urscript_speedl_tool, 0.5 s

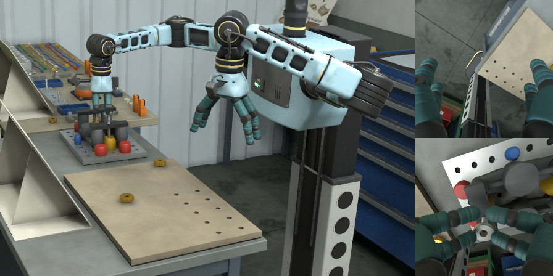R -297 695 2048, 0 100 0, -19 0 98, 4, tips 18 -11 106, 19 10 105, -19 16 108, -19 -17 109. L 63 496 1399, 0 100 0, -88 0 47, 112, tips 19 66 131, 19 -66 131, -19 -66 131, -19 66 131. Base. Camera 831, 2 35 94, 100 -5 0

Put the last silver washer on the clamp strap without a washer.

speedl(in_tool([-0.004, -0.002, 0.005, 0.00, 0.00, 0.00]), a=5) # right
rq_move(245) # right
set_thumb([0.000, 0.000, 0.000]) # right
set_index([0.000, 0.000, 0.000]) # right
set_middle([0.000, 0.000, 0.000]) # right
set_ring([0.000, 0.000, 0.000]) # right
speedl(in_tool([0.000, 0.000, 0.000, 0.00, 0.00, 0.00]), a=5) # left
rq_move(0) # left
set_thumb([0.000, 0.000, 0.000]) # left
set_index([0.000, 0.000, 0.000]) # left
set_middle([0.000, 0.000, 0.000]) # left
set_ring([0.000, 0.000, 0.000]) # left
set_base([0.000, 0.000, 0.000])
